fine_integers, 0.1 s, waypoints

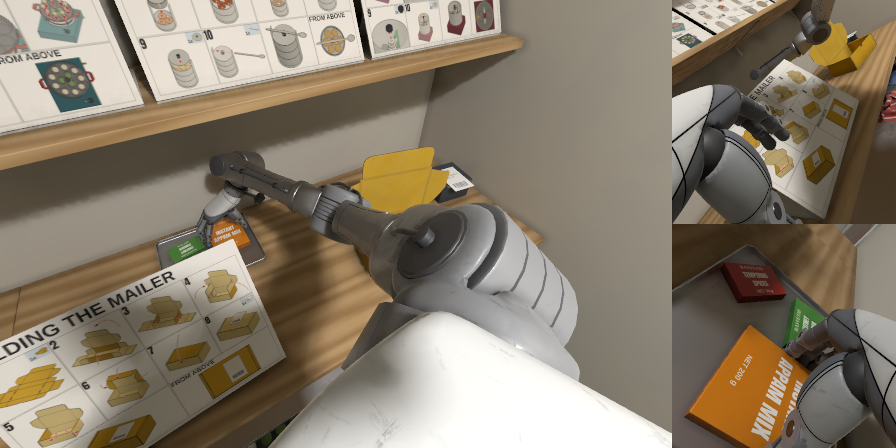R 724 -372 21, 6 -3 -100, 40 92 -1, 96, tips 10 -4 135, 25 108 136, 7 108 135, -11 108 131. L 384 303 226, 11 -41 -91, -23 88 -42, 84, tips 10 0 134, 26 -101 135, 7 -101 135, -11 -43 71. Base. Head -54 46. Camera 102 -64 697, 40 -57 -72, -81 -58 0
72404,-37176,2078,6260,30116,-299,9648,953,-441,13453,2491,10839,13580,669,10816,13533,-1091,10797,13144,38355,30251,22630,-3889,29850,-6641,8432,1036,-45,13409,2574,-10091,13542,655,-10102,13533,-1055,-4350,7107,0,0,0,-9495,8007

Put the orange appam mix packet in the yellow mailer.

72309,-37373,5096,6216,30140,-242,8246,944,794,13642,2386,10040,13753,656,10523,13565,-1100,10550,13199,38397,30162,22649,-3888,29850,-6632,8453,1018,-58,13410,2578,-10142,13534,650,-10164,13529,-1056,-4350,7020,-2,-4,-7,-9322,7974
